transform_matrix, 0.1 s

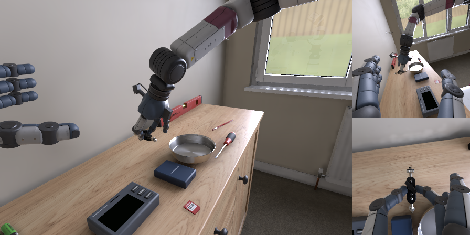R 629 -185 79, 43 -2 -90, -5 -100 0, 12, tips 0 -16 143, 23 86 142, 0 14 146, -23 78 145. L 549 102 261, -14 -99 -7, -94 15 -29, 126, tips 0 76 145, 23 -74 147, 0 -74 147, -23 -74 147. Camera 261 209 326, 50 -79 -34, -85 -53 -2
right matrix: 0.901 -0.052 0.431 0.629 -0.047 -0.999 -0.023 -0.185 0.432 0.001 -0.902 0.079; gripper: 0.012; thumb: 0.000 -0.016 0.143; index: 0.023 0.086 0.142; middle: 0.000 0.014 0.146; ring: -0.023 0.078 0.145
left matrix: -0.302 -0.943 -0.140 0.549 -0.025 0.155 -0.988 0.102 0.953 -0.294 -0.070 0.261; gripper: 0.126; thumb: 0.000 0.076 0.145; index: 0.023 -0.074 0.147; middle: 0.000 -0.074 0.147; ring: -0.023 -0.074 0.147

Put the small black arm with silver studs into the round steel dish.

right matrix: 0.903 -0.043 0.428 0.623 -0.035 -0.999 -0.027 -0.188 0.429 0.009 -0.903 0.080; gripper: 0.000; thumb: 0.000 0.009 0.130; middle: 0.000 -0.023 0.122
